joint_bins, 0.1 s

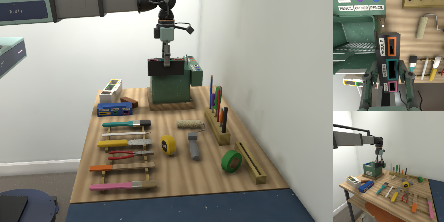R joints 4 94 146 107 0 -94 -5, 759 -46 218, -1 -1 -100, 3 -100 1, 43. Torso joints 691. Base. Camera 644 -1293 560, 8 91 -41, 100 -9 0

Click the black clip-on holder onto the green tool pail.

127 126 130 130 128 130 130 90 128 128 128 128
